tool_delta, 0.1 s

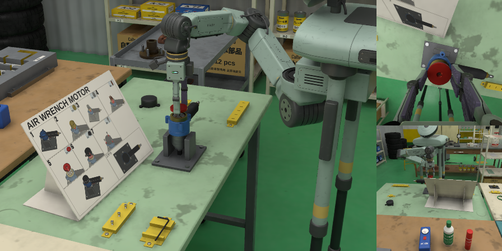R -40 717 1582, 0 100 0, 15 0 99, 52. Base. Camera 905, -1 45 89, 100 1 0

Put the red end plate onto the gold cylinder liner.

R500500503500500500488 B500500500
